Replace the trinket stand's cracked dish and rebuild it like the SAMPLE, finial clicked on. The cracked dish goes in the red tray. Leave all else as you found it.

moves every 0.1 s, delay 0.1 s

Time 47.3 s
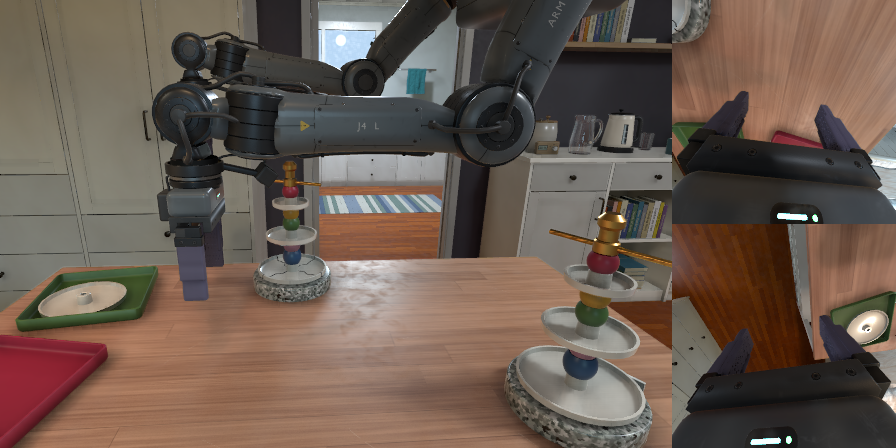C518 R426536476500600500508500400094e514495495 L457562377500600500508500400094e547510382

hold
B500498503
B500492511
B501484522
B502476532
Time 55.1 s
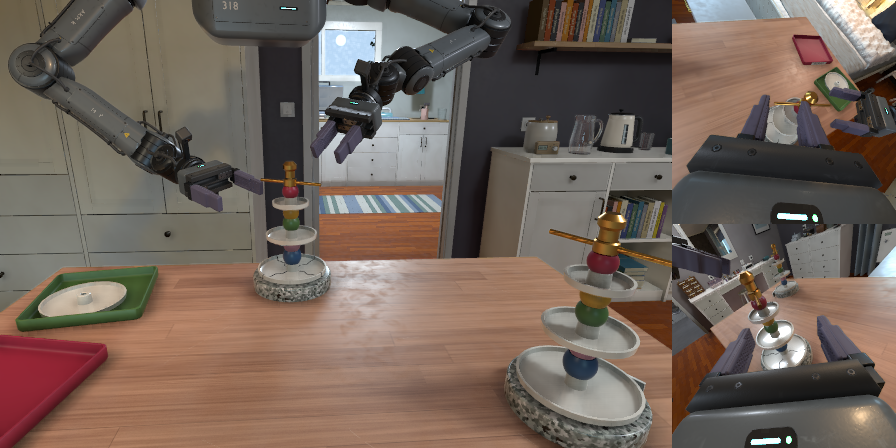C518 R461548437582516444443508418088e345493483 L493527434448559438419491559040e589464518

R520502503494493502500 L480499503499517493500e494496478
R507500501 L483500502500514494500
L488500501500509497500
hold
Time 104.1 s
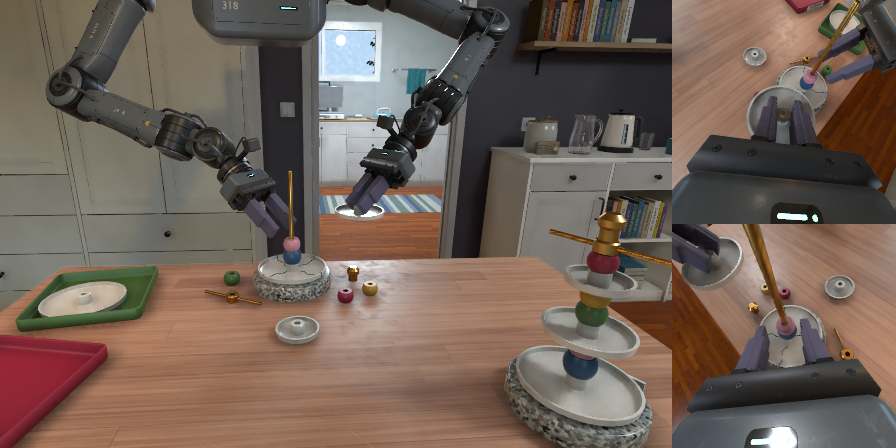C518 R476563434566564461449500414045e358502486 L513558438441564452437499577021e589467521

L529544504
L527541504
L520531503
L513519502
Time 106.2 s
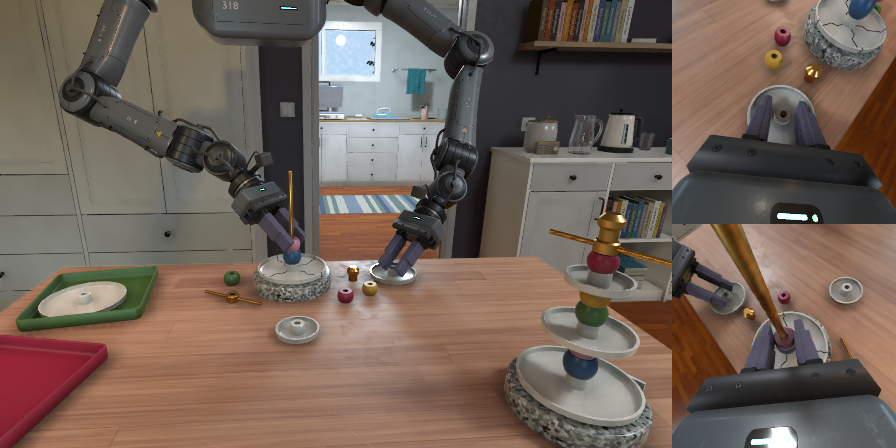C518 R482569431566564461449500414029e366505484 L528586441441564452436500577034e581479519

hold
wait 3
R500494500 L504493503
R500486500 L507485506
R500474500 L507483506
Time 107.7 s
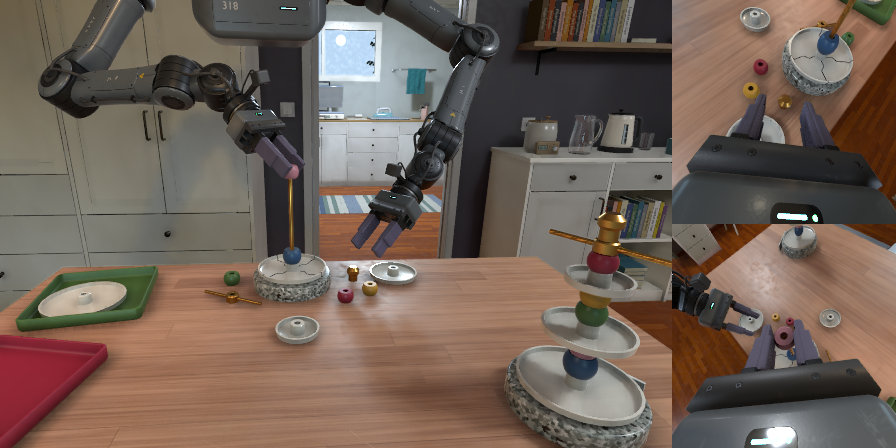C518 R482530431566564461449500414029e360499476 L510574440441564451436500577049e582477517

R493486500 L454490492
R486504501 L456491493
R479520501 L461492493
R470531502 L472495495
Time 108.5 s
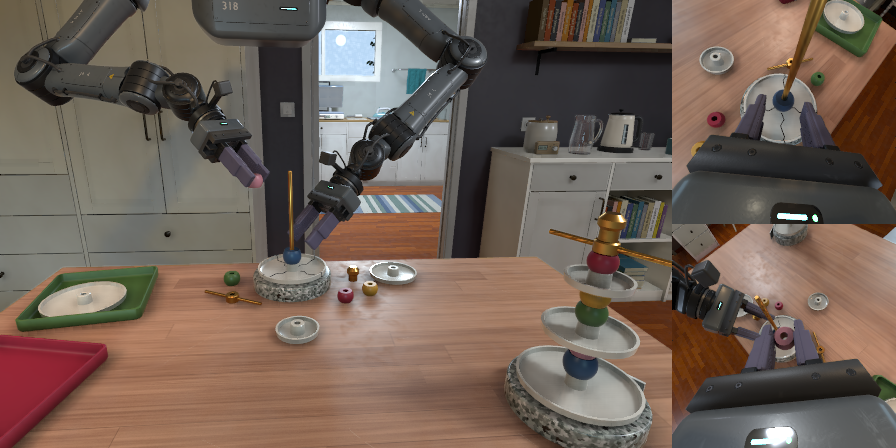C518 R461543432566564462450500414029e341492487 L483569435441564451436500577049e574483509

R466543502
R469545502
R471547502
R474546502
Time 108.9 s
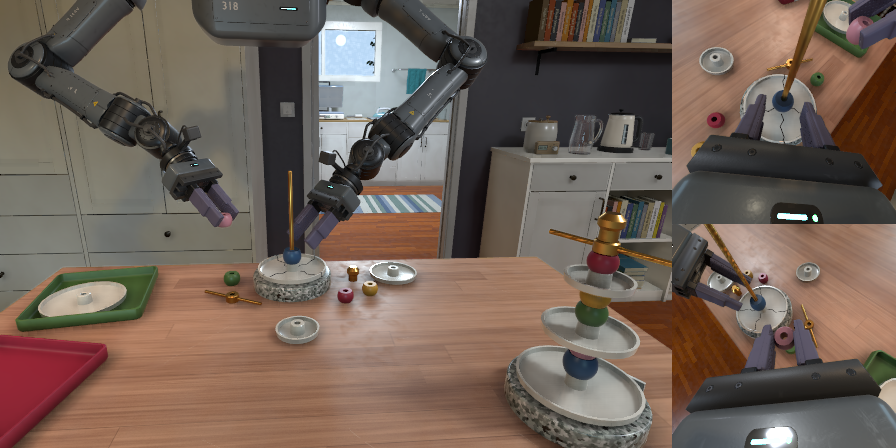C518 R447563433566564462450500414029e337490492 L483569435441564451436500577049e574483509

R476543502
R483533501
R489521501
R495509500
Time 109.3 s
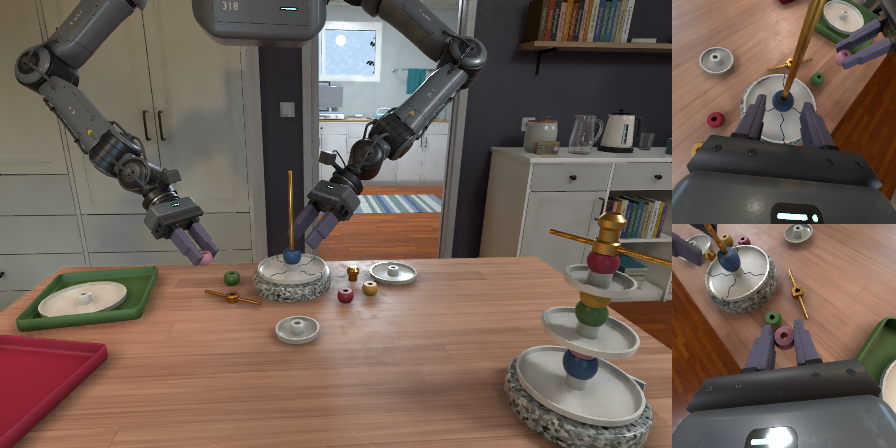C518 R438580433567564461450500414029e339492494 L483569435441564451436500577049e574483509

hold
R500500500
hold
R500501500 L499501500
R500504499 L497503497
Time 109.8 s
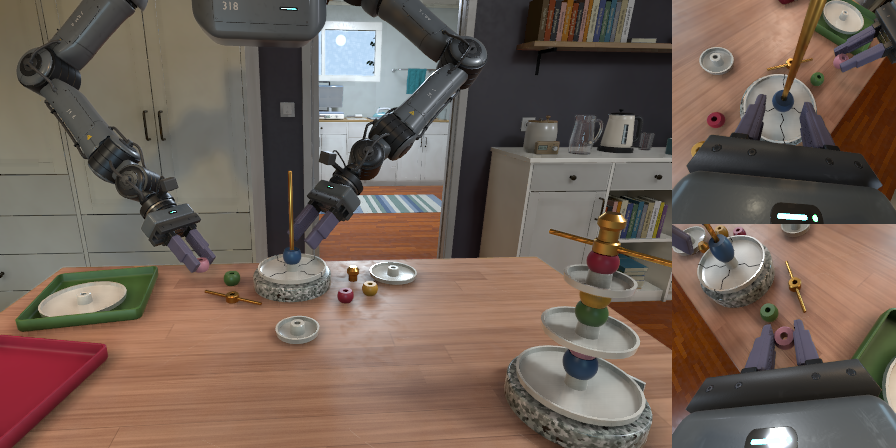C518 R437581433566564461449500414029e339493494 L483569435441564451436500577049e574483509

R500508499 L494505494
R500509500 L490508491
R501509500 L488510490
R500509500 L491509493
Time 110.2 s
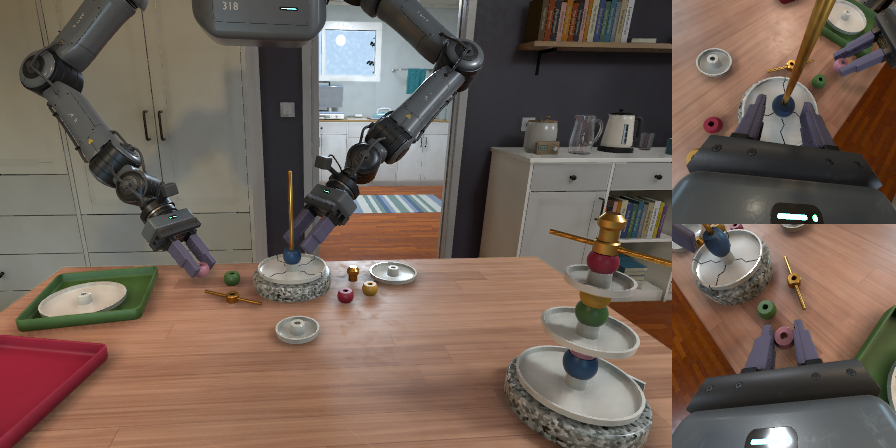C518 R437585433566564461449500414029e341494494 L480572432441564452436500577049e570486506

R500507500500500500516 L495507496499499500463
R500505501 L498506498
L499504499500500500500
R500500500
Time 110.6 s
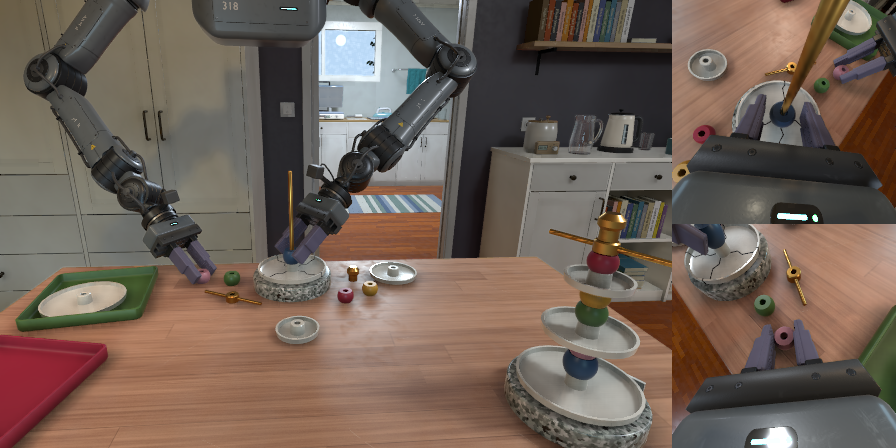C518 R437587433566564461449500414037e342495494 L478575430441564451436500577047e567488505

hold
hold
hold
hold
R496493502 L501492500
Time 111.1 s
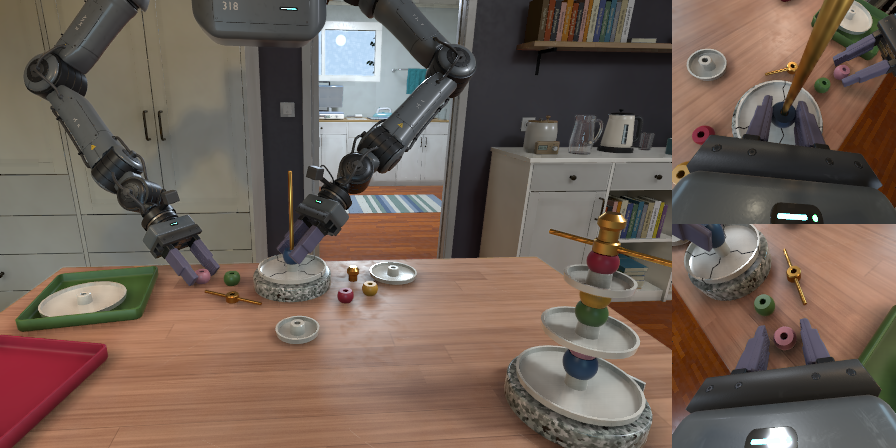C518 R437587433566564461449500414045e342495494 L478575430441564451436500577033e567488505

R492485505 L501483500
R492483506 L500469500
R498484505500500500489 L500456500
R511488502 L500449500
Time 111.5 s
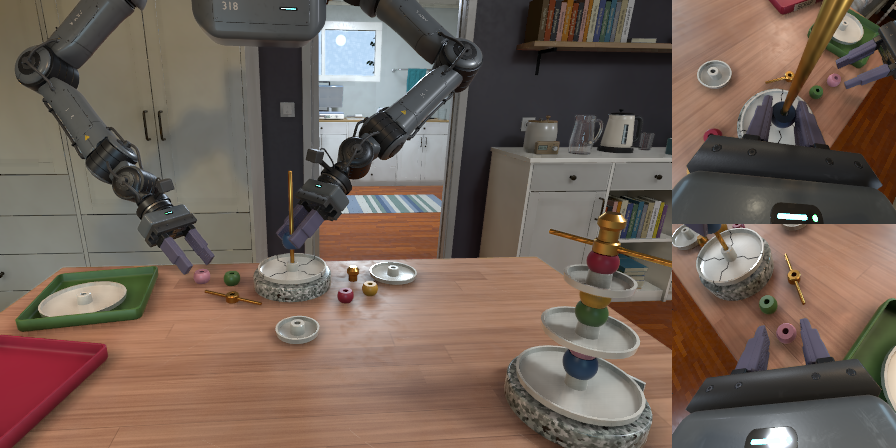C518 R434580436566564461449500414045e336491495 L478562430441564451436500577033e573482506

R523493500e511510502 L500447500
R537494498e520517500 L501447500
R547494498e526520495 L500447500
R551492497 L500449500
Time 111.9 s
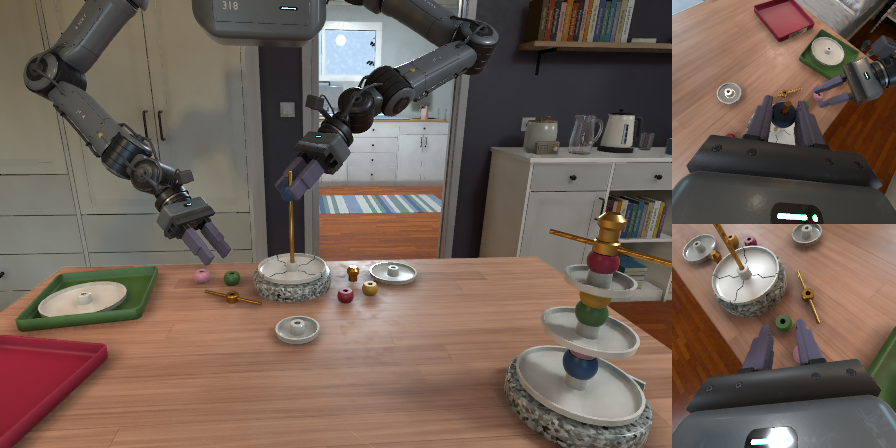C518 R449577435566564461449500414034e344497495 L478538430441564451436500577033e580472505

R550492499 L500454500
R548492499 L502467502
R545493498 L504480504
R533495499 L511492509
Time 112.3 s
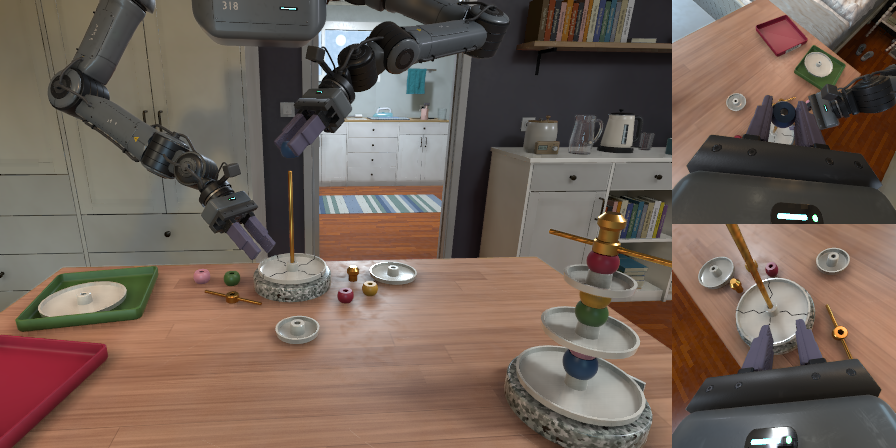C518 R471574434566564461450500414034e359505491 L479523431441564451436500577033e584466505

R520497499 L519501516
R508499500 L527506524e518486530
L534507529
L536507529
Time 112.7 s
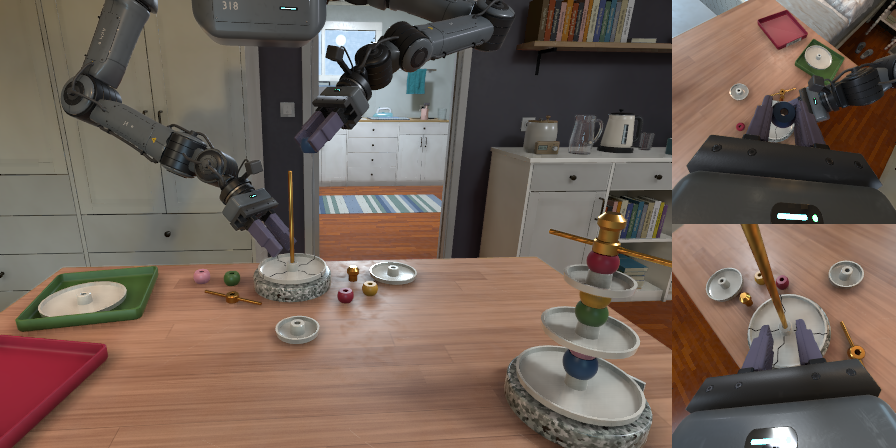C518 R477573434566564461450500414034e363506490 L491524441441564451436500577033e591460518

L533508528
R500500500 L525506520
L515503512
L506501505
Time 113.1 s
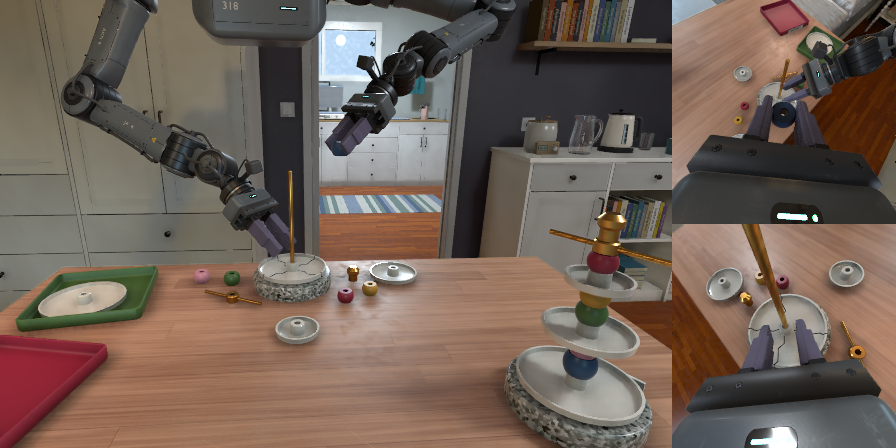C518 R477573434566564461450500414034e363506490 L502526450441564451436500577033e596454531

L502501502
hold
hold
R504503498
R508506496
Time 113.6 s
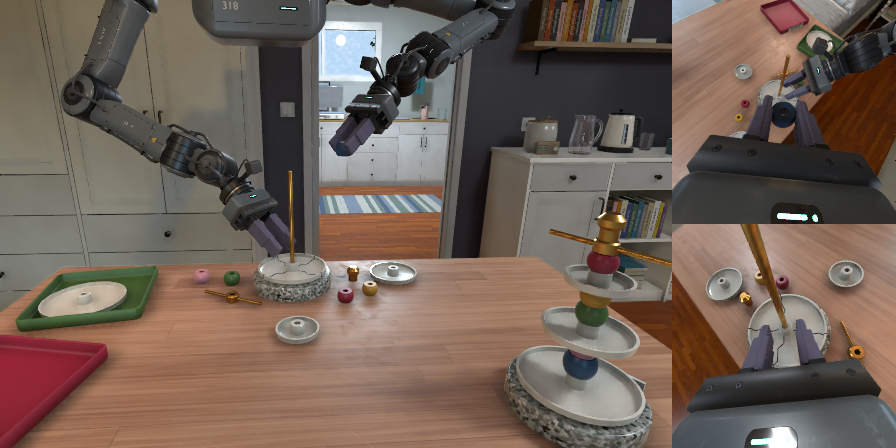C518 R477573434566564461449500414034e363506490 L502527451441564451436500577033e596453532

R512508493
R512510491
R509509494
R505507497499500500478
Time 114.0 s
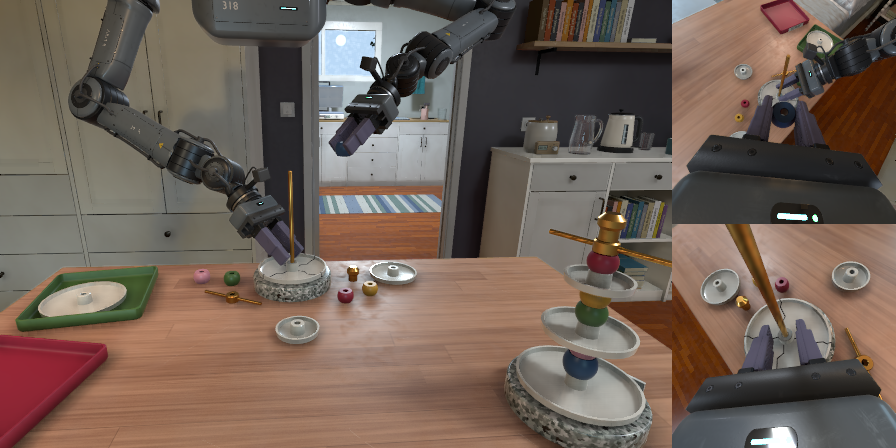C518 R482577431566564461450500414034e370508488 L502527451441564451436500577033e596453532

R502505498
R501503499
hold
hold
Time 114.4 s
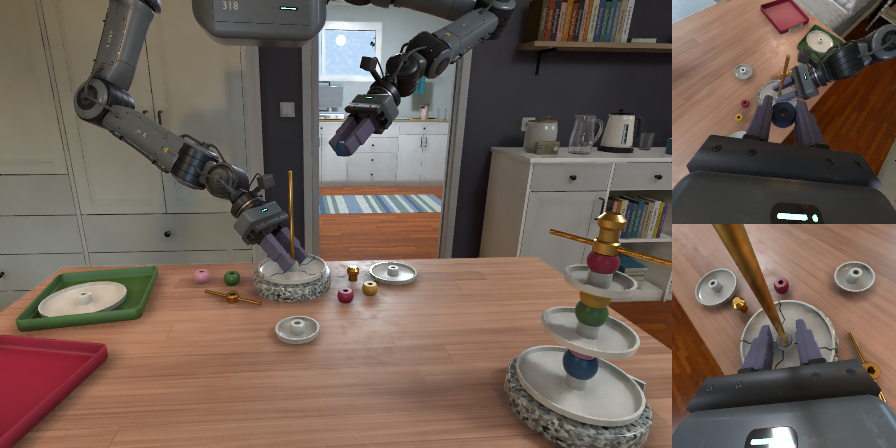C518 R482579430566564461449499414033e371508488 L502527451441564451436500577033e596453532

hold
hold
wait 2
R500494500
R500486500
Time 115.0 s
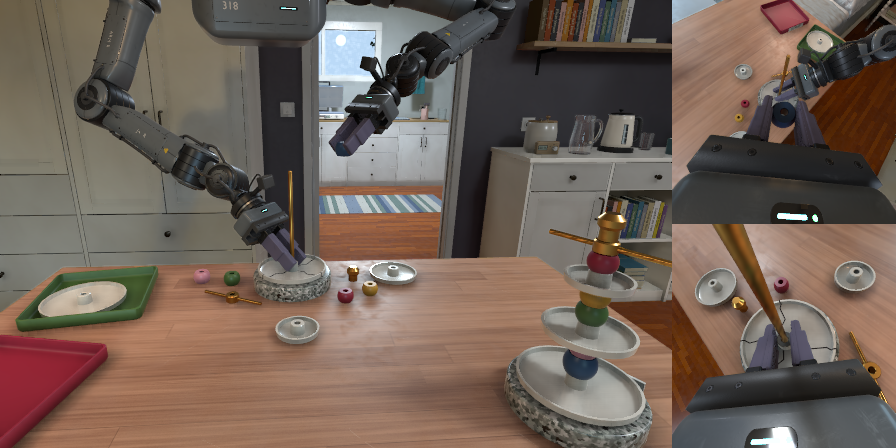C518 R482579430566564461449500414021e370508488 L502527451441564451436500577033e596453532

R500473500
R500462500e488496499
R500455500e488495498
R500453500e489494495
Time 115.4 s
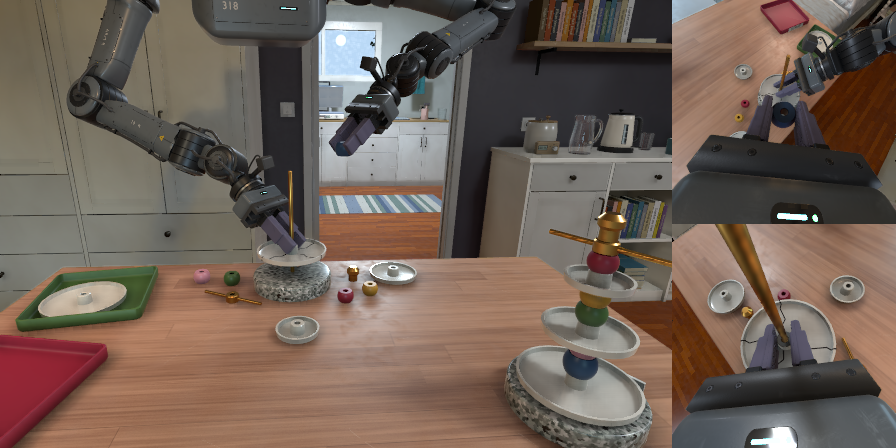C518 R482566431566564461449499414022e365506487 L502527451441564451436500577033e596453532

R501450500500500500500e491493493
R501451500e493494492
R500452500
R500452500
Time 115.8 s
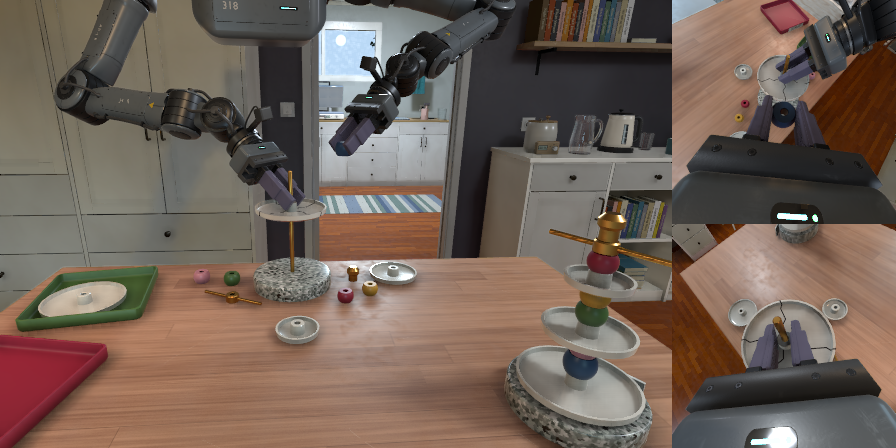C518 R482544431566564461449499414021e362503483 L502527451441564451436500577033e596453532

R501454500
R500459499
R499469498
R496481495500501500500e503499495
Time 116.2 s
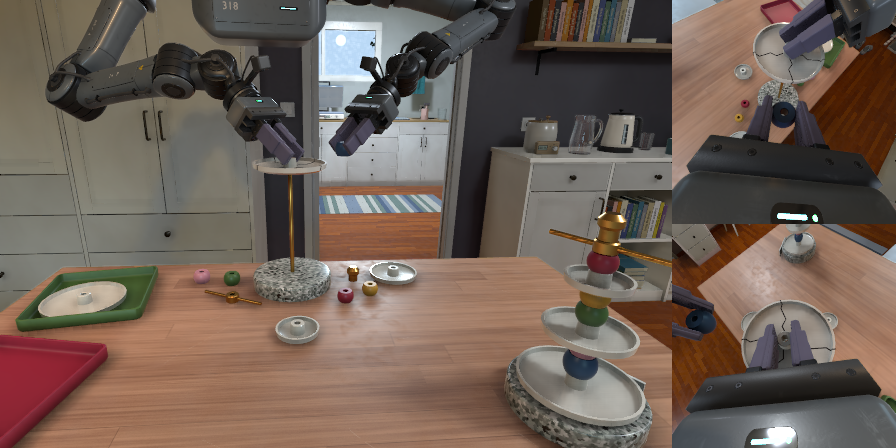C518 R482524430566564461449499414021e363501477 L502527451441564451436500577033e596453532

R489494489500503500500
R482504483500505500500
R472510473500508500500
R466513468500509500500
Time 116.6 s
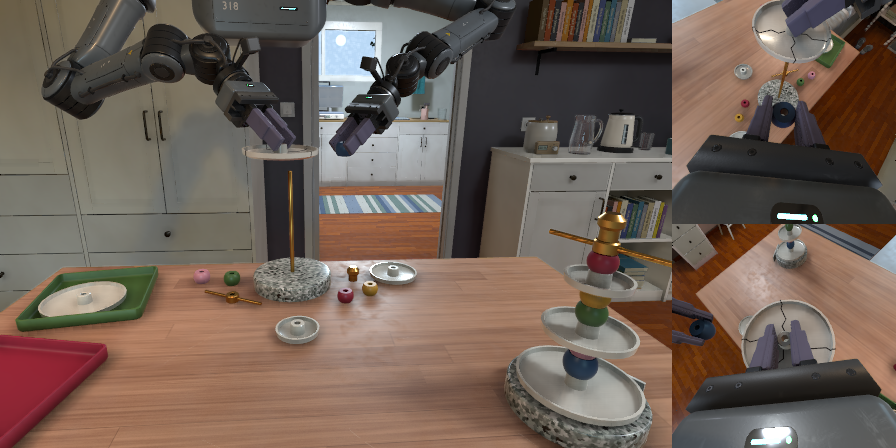C518 R476523424563564457444499417021e358499478 L502527451441564451436500577033e596453532

R463514465500510500500
R462514465500510500500
R462515465500510500500e486494507
R463518466500510500500
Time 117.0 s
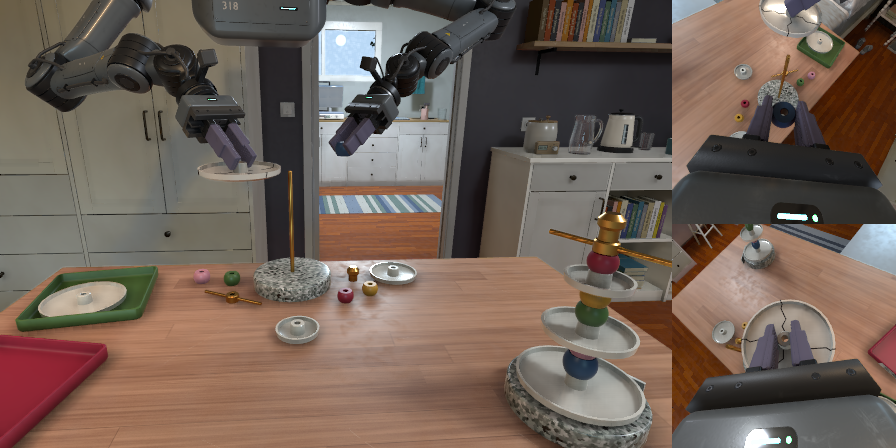C518 R460529409556564448432500426021e350496480 L502527451441564451436500577033e596453532

R465520467500510500500
R465522467499510500500
R465524468499509500500
R466525470500509500500
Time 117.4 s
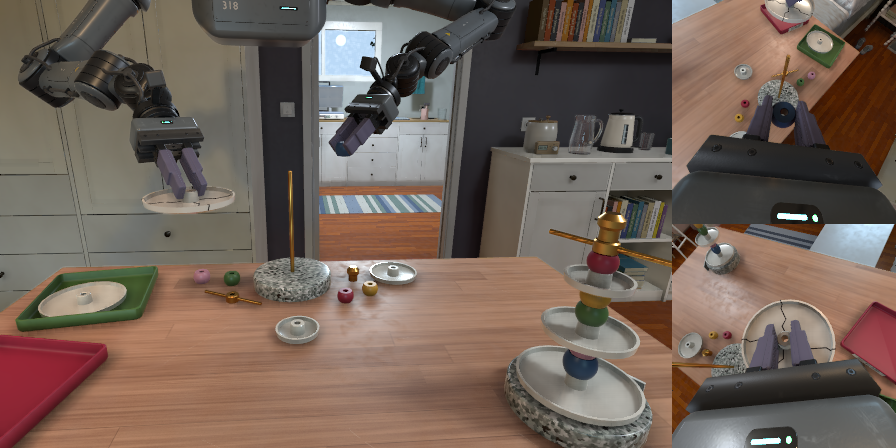C518 R444539394548564440422500437021e347494482 L502527451441564451436500577033e596453532

R466525469500509500500
R467526469500509500500
R466526469500509500500
R466526470500509500500e510505497
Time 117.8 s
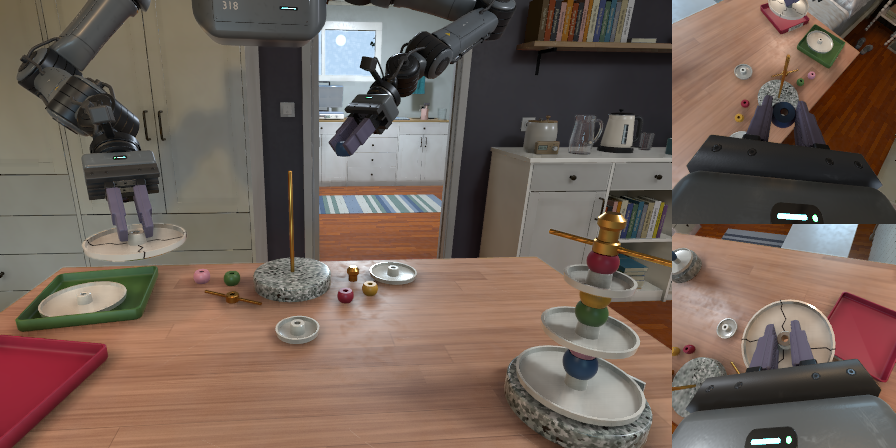C518 R429551380540564434414500448021e349494480 L502527451441564451436500577033e596453532

R466525470500509500500
R467525470500509500500
R466525469499509501500
R466526470500509500500
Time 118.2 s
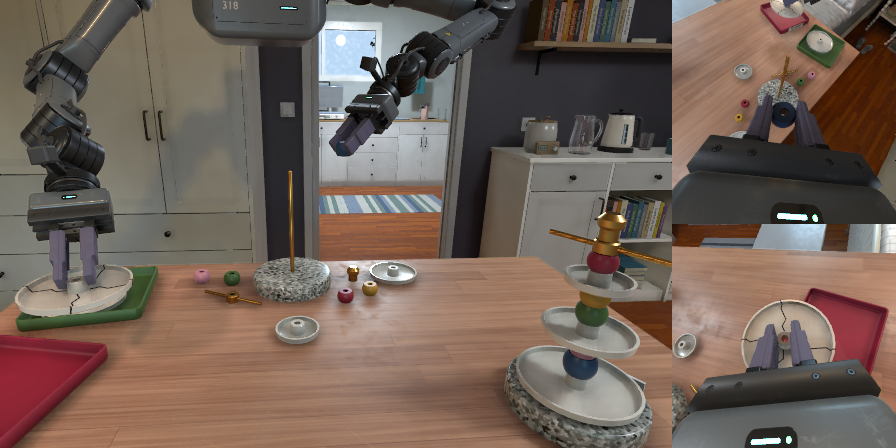C518 R413563366530564429408500461021e355496477 L502527451441564451436500577033e596453532

R468525472500509500500
R470522473500508500500
R479517481500506500500
R487510488500504500500
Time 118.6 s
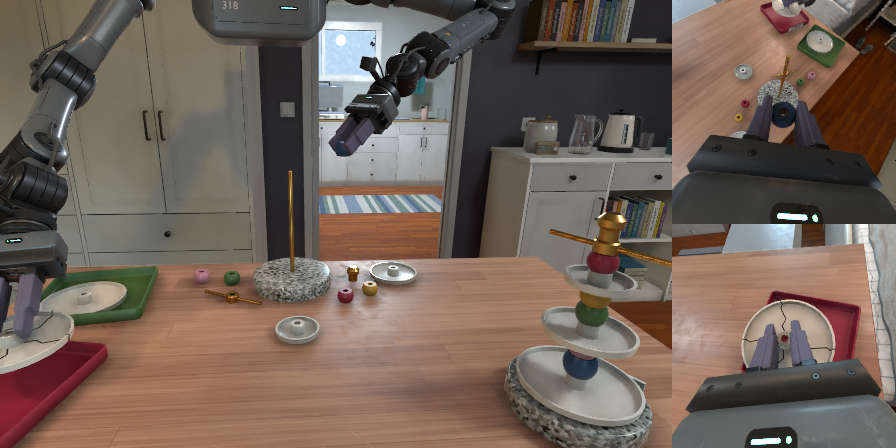C518 R400573353521564426404500472021e363496469 L502527451441564451436500577033e596453532

R494504495
hold
hold
R500500500
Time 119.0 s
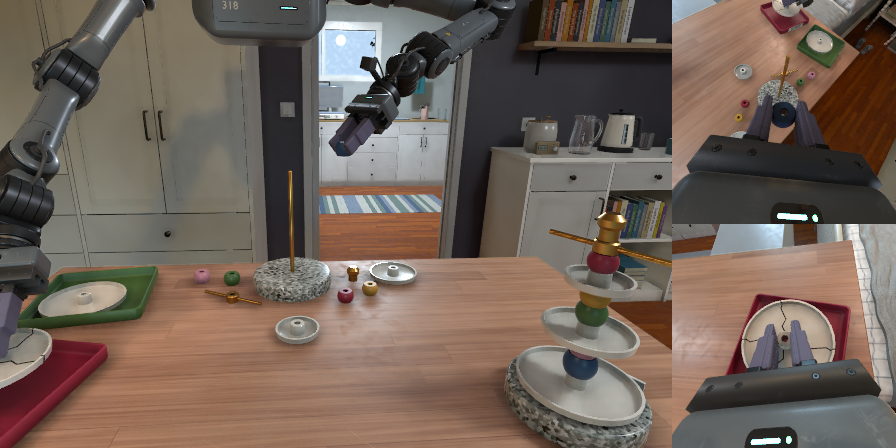C518 R397575351520564426403500475021e365496468 L502527451441564451436500577033e596453532

hold
R500500499
R500504499
R500510499
R500517500
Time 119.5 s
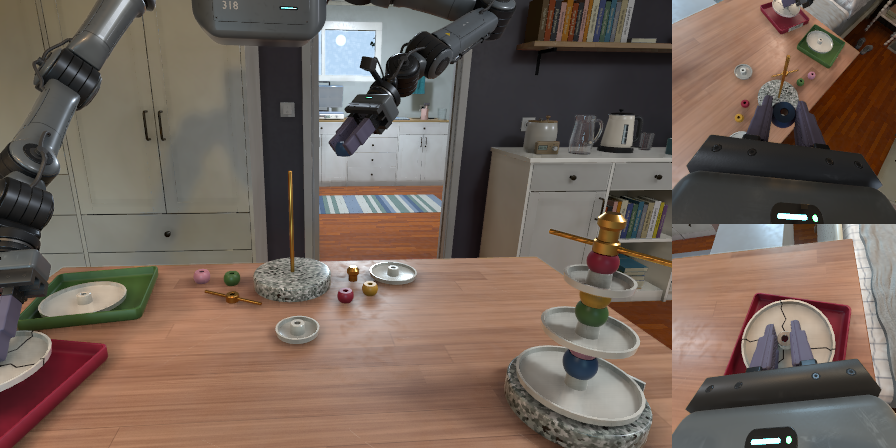C518 R397578351520564426403500475021e367496467 L502527451441564451436500577033e596453532

R500520500
R500516500500501501500
R500510500500501501513
R500505500
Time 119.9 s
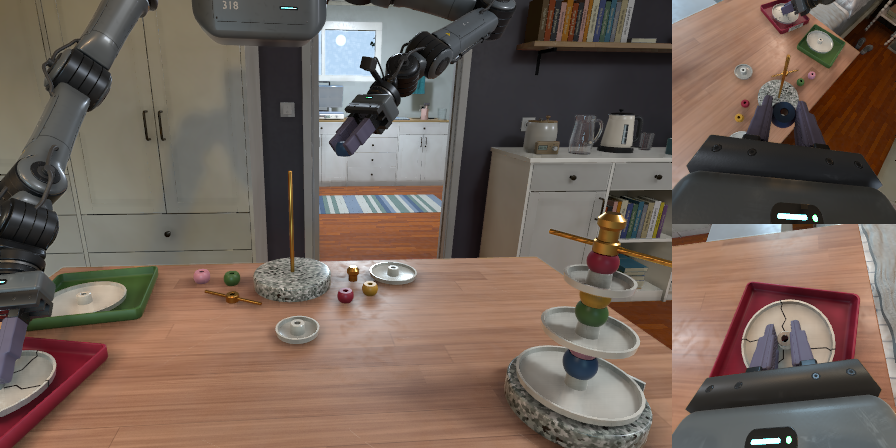C518 R397585351519564425403500475021e374496464 L502527451441564451436500577033e596453532

hold
R500502501
hold
hold
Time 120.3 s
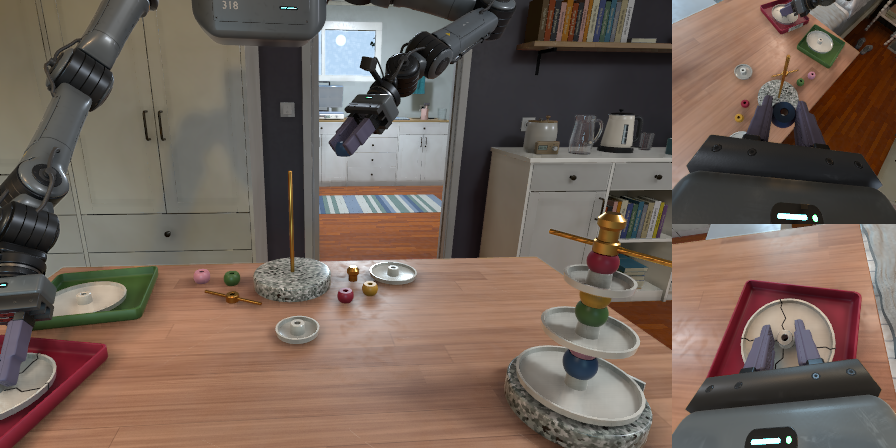C518 R397585351519564426403500475034e374496463 L502527451441564451436500577033e596453532

hold
hold
R499493505
R497486510500499500500
R495484515500498500500
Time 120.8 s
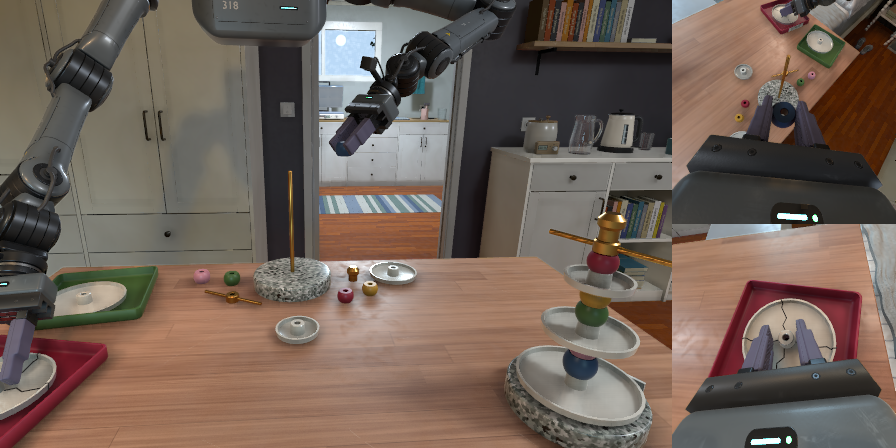C518 R397583352519564426403500475034e368497467 L502527451441564451436500577033e596453532

R497484519500496500500e470503523
R498491529500490500500 L500500500
R497498539500484500500
R496501548500480500500
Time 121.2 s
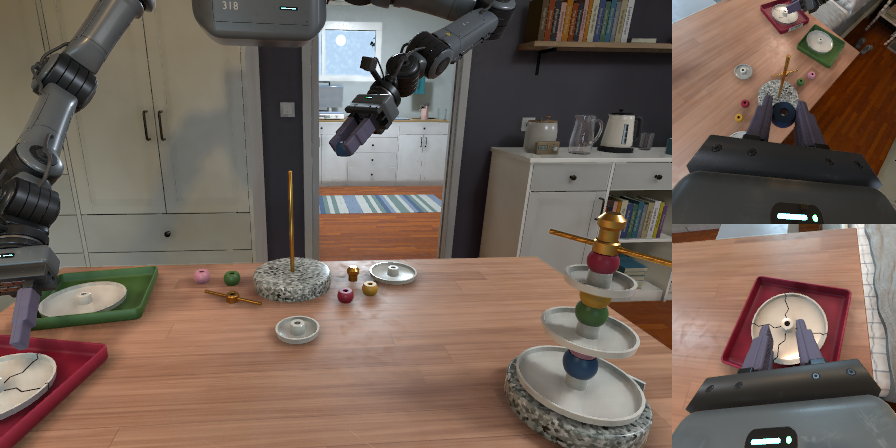C518 R396578363527564428407499464034e353496478 L502527451441564451436500577033e596453532

R496501554500477499500
R496502557500475499500
R496502558500475500500
R495502557500476500500
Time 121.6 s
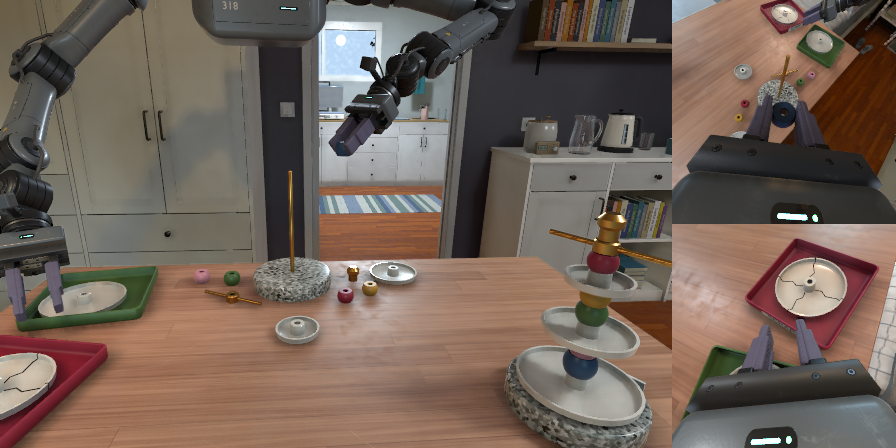C518 R394578387550564442424499435034e337488487 L502527451441564451436500577033e596453532

R495502554501477499500
R496501540501482499500e486487507
R498500525500489500500
R500500512500495500500
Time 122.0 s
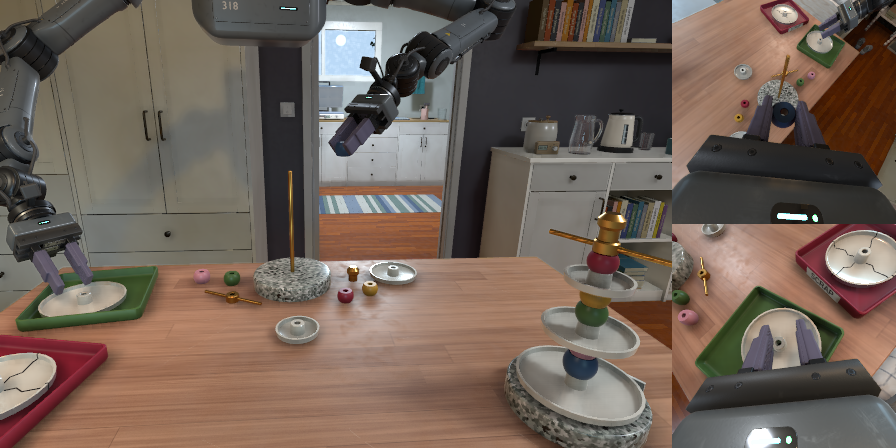C518 R392578408564565459447500415034e330481491 L502527451441564451436500577033e596453532

hold
hold
hold
hold
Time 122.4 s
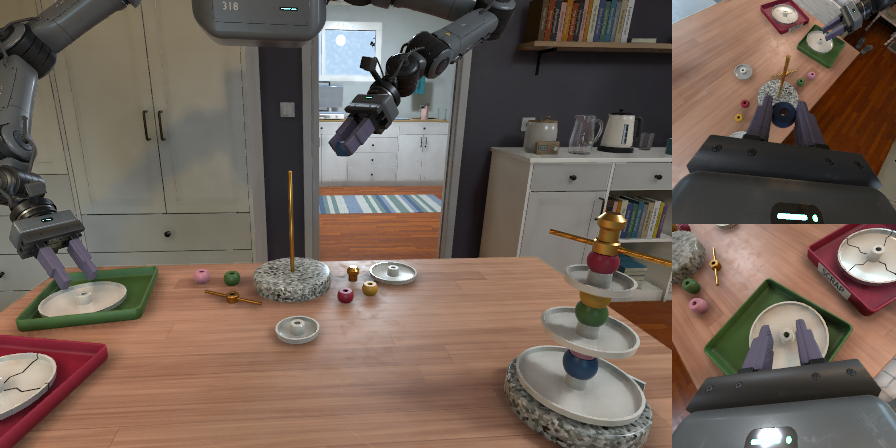C518 R392578410565565461449500414034e329481491 L502527451441564451436500577033e596453532

R503506497500499499500
R506513495
R507514495
R505512497500500500478
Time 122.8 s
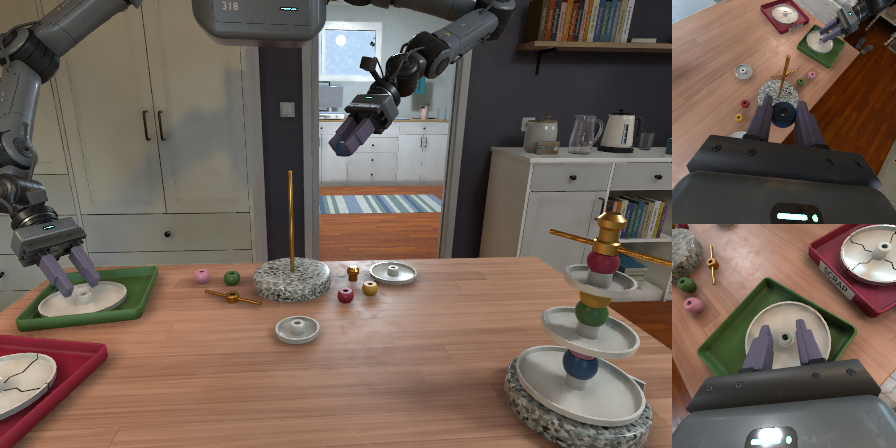C518 R394583408567564461450500414034e333485488 L502527451441564451436500577033e596453532

R502508498
R501504499
R500502500
hold
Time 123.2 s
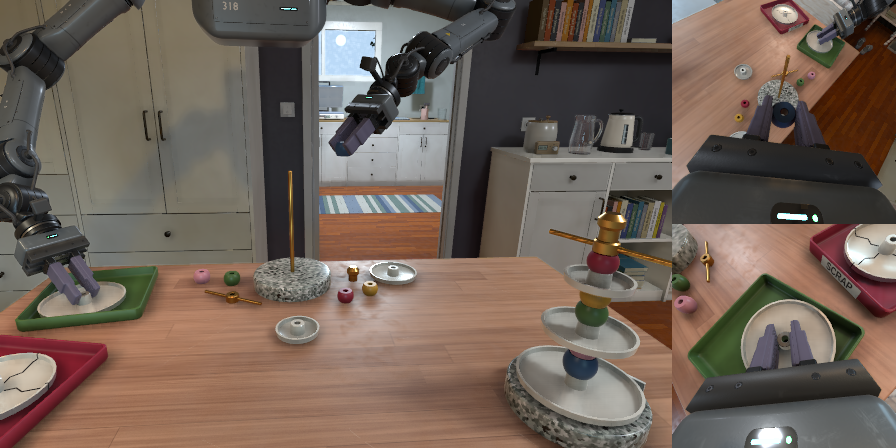C518 R394585407567564461450500414021e335486487 L502527451441564451436500577033e596453532

hold
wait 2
R500493500
R500484500
R501474500
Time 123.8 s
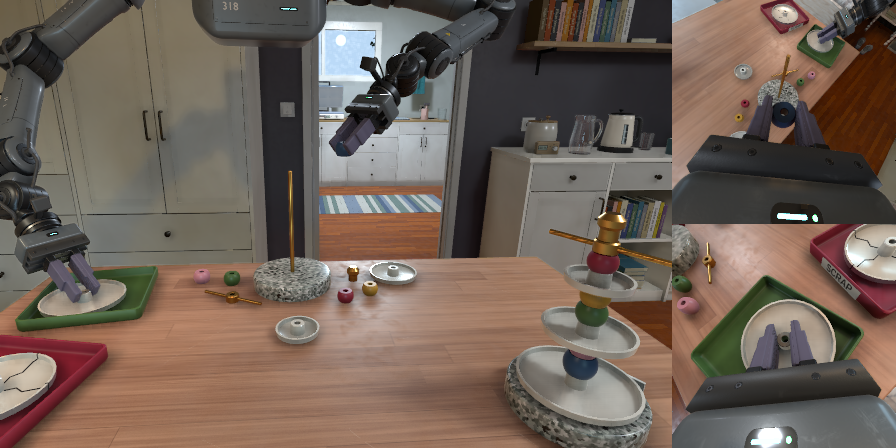C518 R394582407566564461450500414021e333484488 L502527451441564451436500577033e596453532

R504469501
R514472504500500500500
R525476506
R535475509
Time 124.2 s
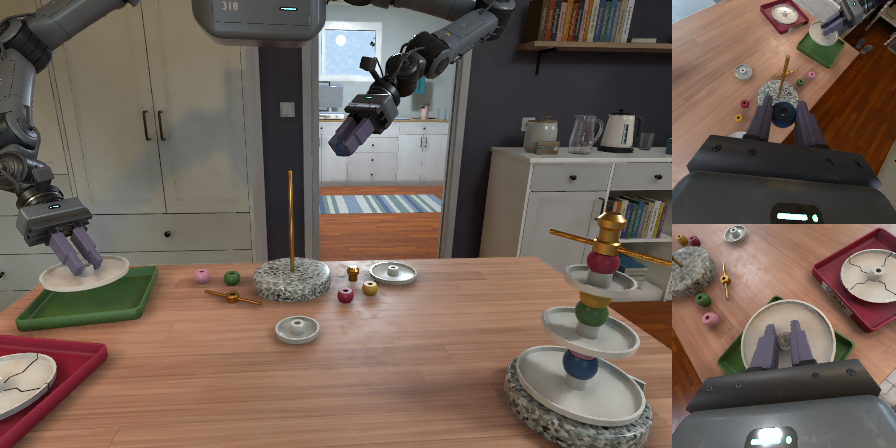C518 R400570409566564461450500414021e327478490 L502527451441564451436500577033e596453532

R540471510
R543470510
R544470511
R544470511
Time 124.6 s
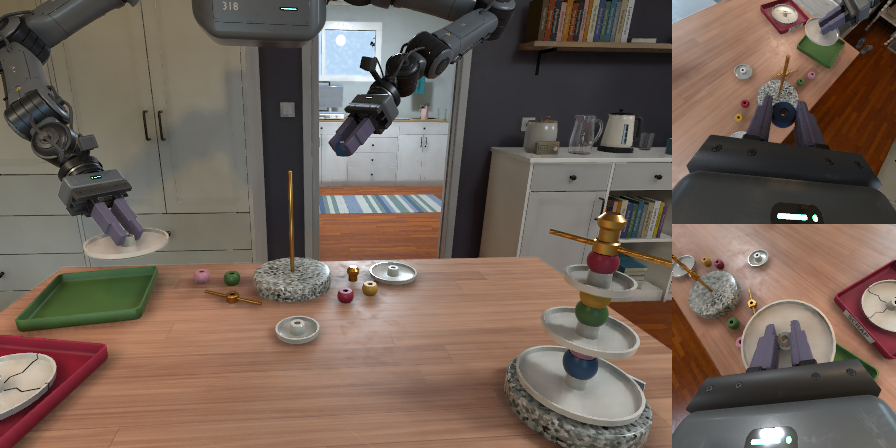C518 R419557414566564461449500414021e327478490 L502527451441564451436500577033e596453532

R544471511
R544471511e511512496
R543470511e514514495
R543470511
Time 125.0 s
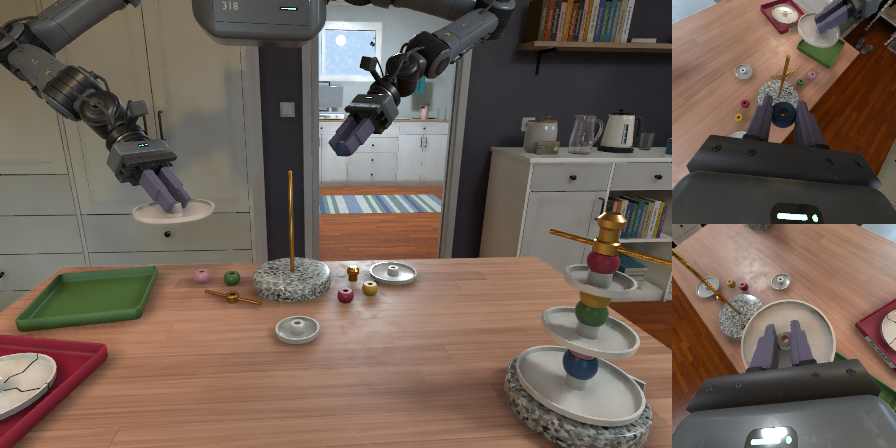C518 R439544419566564461449500414021e332482488 L502527451441564451436500577033e596453532

R544470511
R544471511
R544471511
R544472511
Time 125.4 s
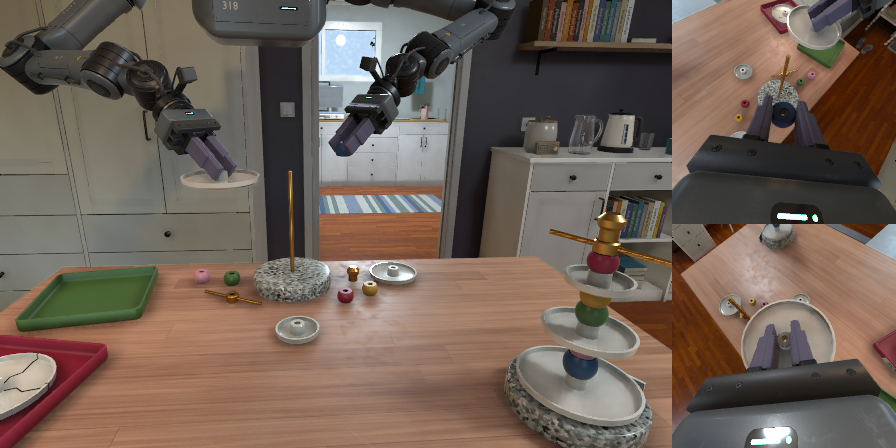C518 R458530424566564461449500414021e342490482 L502527451441564451436500577033e596453532

R545475512
R544484511
R540494510
R529502508
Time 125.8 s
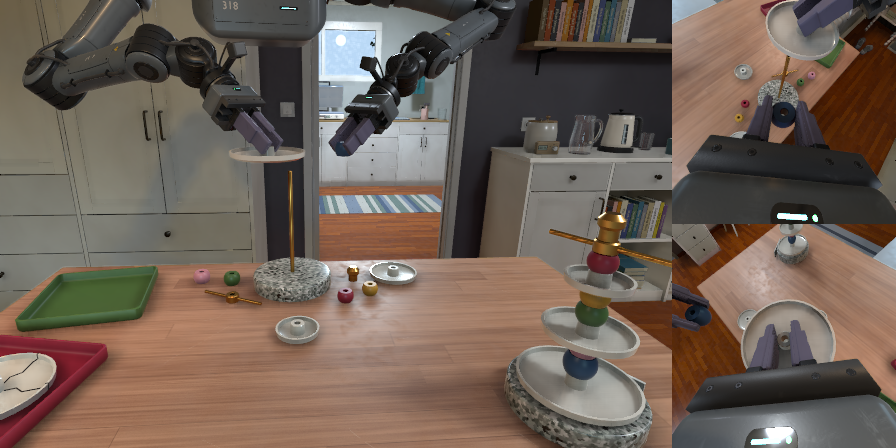C518 R478523429566564461450500414021e358497476 L502527451441564451436500577033e596453532

R518507505
R508510502
R502511501
R499507500
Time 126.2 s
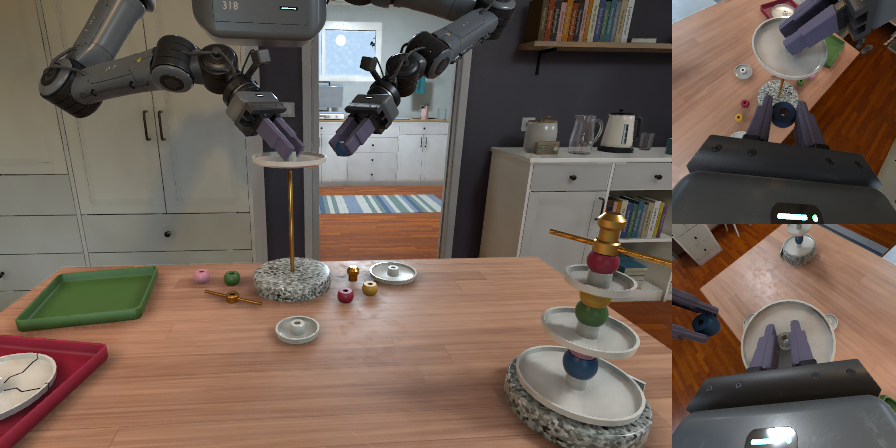C518 R483527431566564461450500414021e361500476 L502527451441564451436500577033e596453532

hold
R500500500
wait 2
R500502500
R501505500
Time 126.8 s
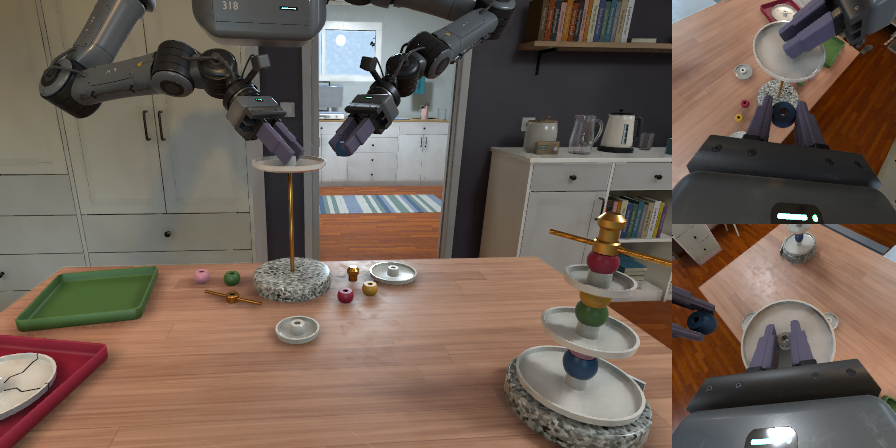C518 R482528431566564461450500414021e361500477 L502527451441564451436500577033e596453532

R501506500
R500506500
R499504500
R500502500
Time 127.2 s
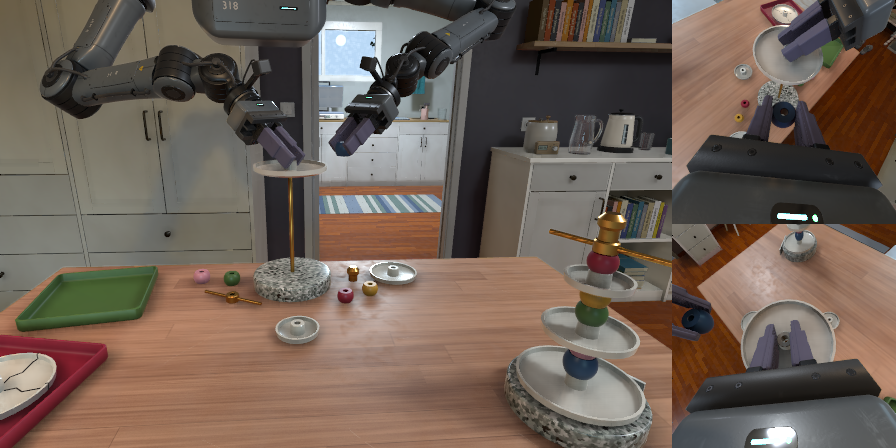C518 R483531431566564461450500414021e361500478 L502527451441564451436500577033e596453532

hold
hold
R500506500
R500515500e501504507
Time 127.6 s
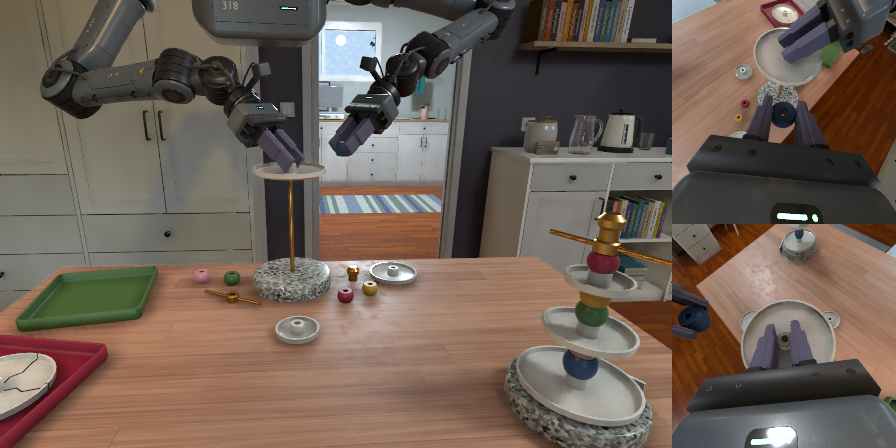C518 R483532431566564461450500414021e361500478 L502527451441564451436500577033e596453532

R500528500e501506511
R500540500
R500547500
R500549501
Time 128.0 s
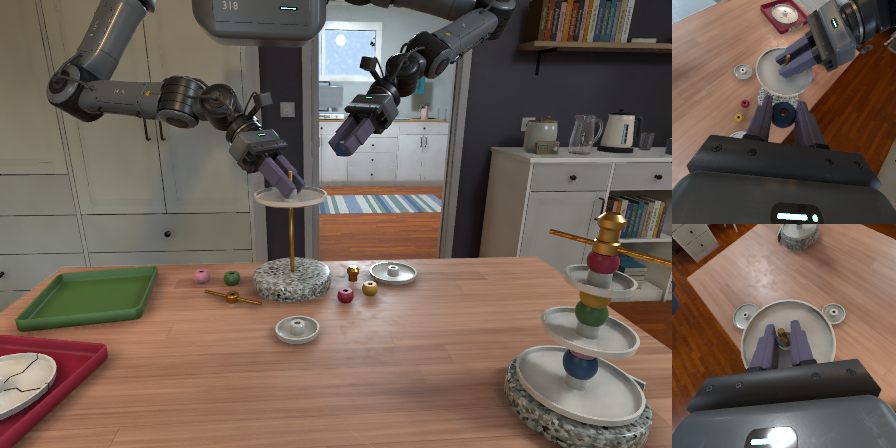C518 R483549430566564461450500414021e362503482 L502527451441564451436500577033e596453532

R500550501
R500549500
R500546501
R499539501
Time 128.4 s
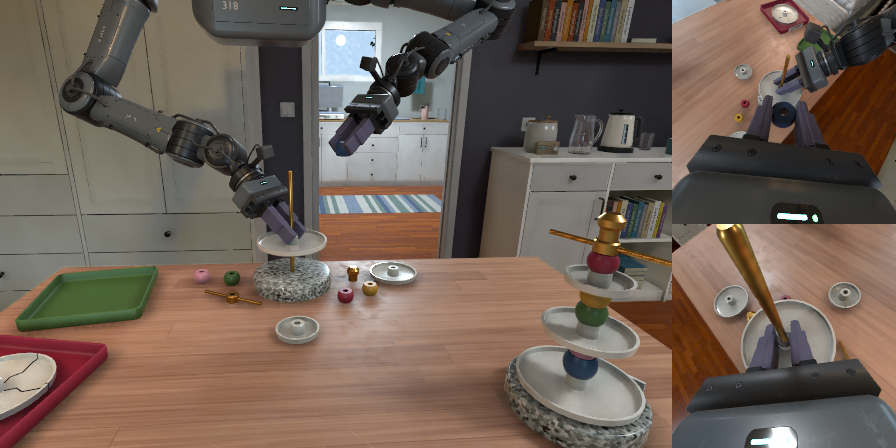C518 R483570430566564461450500414021e367506485 L502527451441564451436500577033e596453532

R500527500e511506506
R500517500500500500513
R500508500
hold
